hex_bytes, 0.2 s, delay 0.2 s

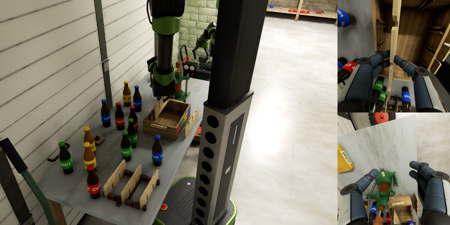R 252 797 1882, 0 100 0, 88 0 -47, 68, tips 0 -43 145, 12 42 147, -12 42 147. L -13 868 1409, -8 100 3, 93 9 -35, 0, tips 0 6 144, 12 -10 146, -12 -10 146. Base. Camera 1040, 1 56 83, 100 -2 0

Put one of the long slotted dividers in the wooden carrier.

80080080080080080075D8008008008008008008008008007F0824917800800800FFF800800800800800800800800800800800800
